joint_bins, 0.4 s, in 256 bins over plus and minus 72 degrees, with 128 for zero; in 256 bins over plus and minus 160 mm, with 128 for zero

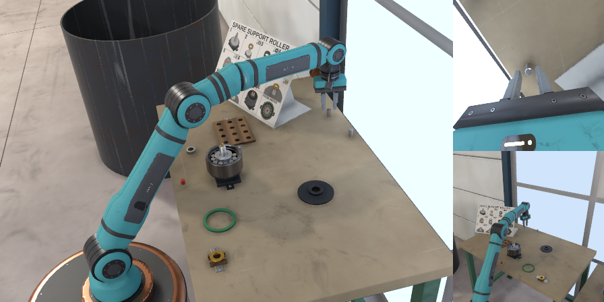R joints -16 34 59 0 87 -63, 948 262 44, 0 0 -100, -98 19 0, 30. Base. Camera 344 -1288 1063, 11 80 -59, 98 -20 -10

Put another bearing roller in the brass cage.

128 128 129 128 127 128 69 128 128 128
